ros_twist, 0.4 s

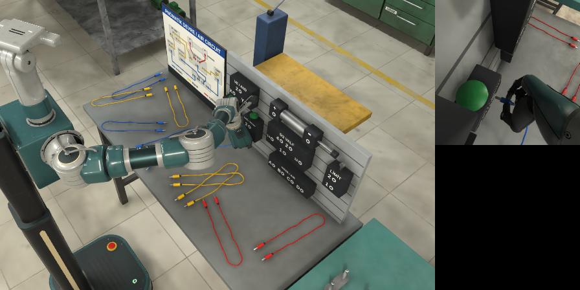R 684 -164 99, 32 47 -82, -1 -87 -50, 0, tips 18 35 106, 19 56 108, 6 45 62, -11 43 55, -22 42 50. Base. Camera -64 -973 1277, 41 53 -74, 79 -61 0

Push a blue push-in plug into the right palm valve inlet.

twist: {linear: {x: 0.009, y: 0.001, z: 0.001}, angular: {x: 0.00, y: 0.00, z: 0.00}}
gripper: {position: 0.000}
thumb: {thumb_x: 0.000, thumb_y: 0.000, thumb_z: 0.000}
index: {index_x: 0.000, index_y: 0.000, index_z: 0.000}
middle: {middle_x: 0.000, middle_y: 0.000, middle_z: 0.000}
ring: {ring_x: 0.000, ring_y: 0.000, ring_z: 0.000}
little: {little_x: 0.000, little_y: 0.000, little_z: 0.000}
cmd_vel: {linear: {x: 0.000, y: 0.000}, angular: {z: 0.000}}
